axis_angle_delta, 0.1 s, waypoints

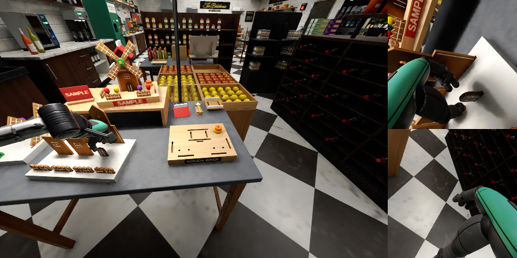R 278 -487 294, 1 0 -100, 78 -62 1, 96, tips 15 -12 123, 21 106 124, 4 106 125, -13 107 122, -28 104 102. L 533 323 89, 5 39 -92, -99 13 0, 27, tips 15 -26 125, 24 -68 125, 7 -68 125, -10 -40 66, -21 -39 60. Base. Head -4 30. Camera 163 -7 449, 77 -7 -63, -8 -100 1

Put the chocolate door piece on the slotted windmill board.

right position: 0.0 -0.1 0.0; rotation: -0.78 0.61 0.13 0.2
left position: -0.1 -0.2 -1.8; rotation: -0.87 -0.49 0.05 0.9; gripper: 1.6; thumb: 0.0 -0.5 0.0; index: 0.0 0.4 0.0; middle: 0.0 0.4 0.0; ring: 0.0 0.0 -0.1; little: 0.0 0.1 -0.1
base: 0.0 0.0 0.0
